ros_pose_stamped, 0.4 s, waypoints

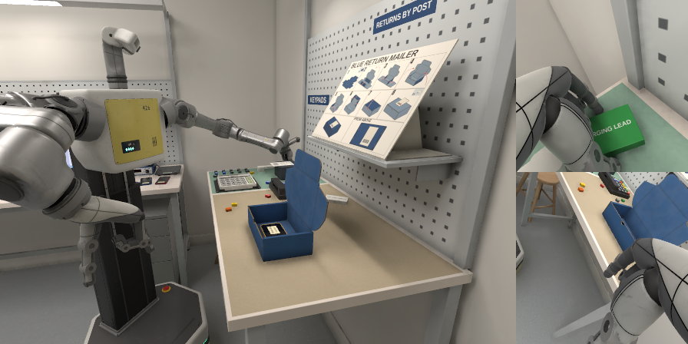R 523 -399 140, 0 0 -100, 17 99 0, 67, tips 9 -6 134, 16 107 135, 7 47 80, -11 43 72. L 421 811 16, 25 12 -96, 45 -89 1, 44, tips 12 -8 133, 16 -89 136, 7 -47 80, -11 -43 72. Base. Camera 944 -660 425, -44 86 -28, 89 45 -2
right_pose: {position: {x: 0.5234, y: -0.3987, z: 0.1402}, orientation: {x: -0.086, y: -0.996, z: 0.001, w: 0.000}}
right_gripper: {position: 0.0669}
right_thumb: {thumb_x: 0.0094, thumb_y: -0.0060, thumb_z: 0.1336}
right_index: {index_x: 0.0165, index_y: 0.1075, index_z: 0.1354}
right_middle: {middle_x: 0.0068, middle_y: 0.0468, middle_z: 0.0804}
right_ring: {ring_x: -0.0106, ring_y: 0.0432, ring_z: 0.0716}
left_pose: {position: {x: 0.4212, y: 0.8109, z: 0.0160}, orientation: {x: -0.963, y: -0.231, z: -0.138, w: 0.030}}
left_gripper: {position: 0.0439}
left_thumb: {thumb_x: 0.0116, thumb_y: -0.0078, thumb_z: 0.1335}
left_index: {index_x: 0.0164, index_y: -0.0891, index_z: 0.1356}
left_middle: {middle_x: 0.0067, middle_y: -0.0468, middle_z: 0.0803}
left_ring: {ring_x: -0.0108, ring_y: -0.0434, ring_z: 0.0717}
base: {forward: 0.0000, left: 0.0000, turn_left: 0.000}

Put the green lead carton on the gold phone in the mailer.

right_pose: {position: {x: 0.5235, y: -0.3981, z: 0.1404}, orientation: {x: -0.083, y: -0.997, z: 0.001, w: -0.004}}
right_gripper: {position: 0.0660}
right_thumb: {thumb_x: 0.0093, thumb_y: -0.0056, thumb_z: 0.1332}
right_middle: {middle_x: 0.0068, middle_y: 0.0471, middle_z: 0.0798}
right_ring: {ring_x: -0.0106, ring_y: 0.0435, ring_z: 0.0710}
left_pose: {position: {x: 0.4198, y: 0.8115, z: 0.0133}, orientation: {x: -0.963, y: -0.231, z: -0.137, w: 0.031}}
left_gripper: {position: 0.0258}
left_thumb: {thumb_x: 0.0125, thumb_y: -0.0118, thumb_z: 0.1336}
left_index: {index_x: 0.0164, index_y: -0.0808, index_z: 0.1356}
left_middle: {middle_x: 0.0060, middle_y: -0.0468, middle_z: 0.0799}
left_ring: {ring_x: -0.0107, ring_y: -0.0437, ring_z: 0.0712}
base: {forward: 0.0000, left: 0.0001, turn_left: 0.000}
